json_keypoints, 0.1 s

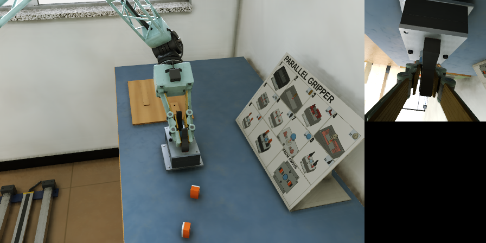R 781 196 103, 0 -88 -48, 100 0 0, 21. Camera 628 -513 710, 16 78 -60, 98 -20 1
{"arm": {"points": [781.0, 300.8, 160.8, 760.0, 195.8, 102.7, 801.2, 195.6, 102.8]}}

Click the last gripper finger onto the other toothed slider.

{"arm": {"points": [781.0, 301.2, 161.7, 754.7, 196.3, 103.8, 806.2, 196.0, 103.8]}}
